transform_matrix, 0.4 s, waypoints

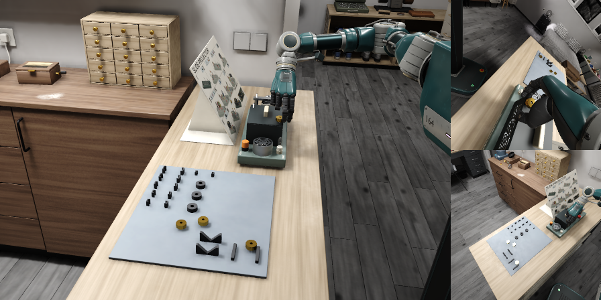R 325 -418 137, 1 1 -100, 24 97 1, 33, tips 16 24 124, 24 70 125, 7 75 126, -10 40 66, -21 39 59. Base. Camera 672 781 695, -11 -87 -49, -99 12 2
matrix: -0.970 0.243 0.013 0.325 0.243 0.970 0.011 -0.418 -0.010 0.013 -1.000 0.137; gripper: 0.033; thumb: 0.016 0.024 0.124; index: 0.024 0.070 0.125; middle: 0.007 0.075 0.126; ring: -0.010 0.040 0.066; little: -0.021 0.039 0.059
base: 0.000 0.000 0.000

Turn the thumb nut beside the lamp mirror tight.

matrix: -0.969 0.248 0.016 0.371 0.248 0.969 0.004 -0.409 -0.014 0.008 -1.000 0.137; gripper: 0.030; thumb: 0.015 0.024 0.124; index: 0.023 0.069 0.125; middle: 0.006 0.069 0.125; ring: -0.010 0.040 0.065
base: 0.000 0.000 0.001
